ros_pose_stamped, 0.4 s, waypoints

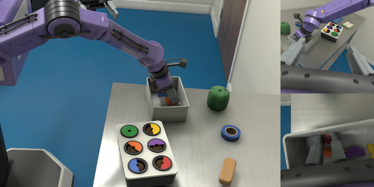R 675 -119 25, 48 5 -88, 11 -99 0, 22. L 408 27 256, 46 -85 -25, -87 -49 5, 94. Camera 496 -1205 869, 4 79 -61, 100 -1 5
right_pose: {position: {x: 0.6749, y: -0.1186, z: 0.0249}, orientation: {x: -0.967, y: -0.055, z: -0.249, w: 0.012}}
right_gripper: {position: 0.0218}
left_pose: {position: {x: 0.4082, y: 0.0273, z: 0.2565}, orientation: {x: 0.691, y: -0.386, z: 0.517, w: 0.325}}
left_gripper: {position: 0.0940}

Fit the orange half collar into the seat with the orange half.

right_pose: {position: {x: 0.6749, y: -0.1180, z: 0.0216}, orientation: {x: -0.967, y: -0.055, z: -0.249, w: 0.012}}
